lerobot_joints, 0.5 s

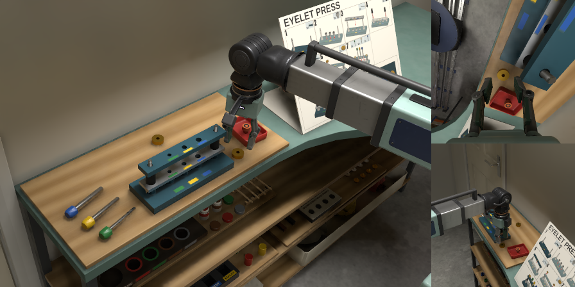R joints -10 89 77 77 0 -89 -106, 652 112 70, 0 1 -100, 90 44 0, 44. Torso joints 641. Camera 59 795 842, 53 -54 -66, -67 -74 7
{"j1.pos": -10.4, "j2.pos": 88.8, "j3.pos": 76.6, "j4.pos": 76.6, "j5.pos": 0.4, "j6.pos": -88.9, "j7.pos": -105.9, "grip.pos": 46, "t1.pos": 641.2}

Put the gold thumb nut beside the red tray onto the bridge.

{"j1.pos": -10.6, "j2.pos": 87.7, "j3.pos": 76.1, "j4.pos": 76.1, "j5.pos": -0.2, "j6.pos": -87.4, "j7.pos": -106.2, "grip.pos": 41, "t1.pos": 641.1}
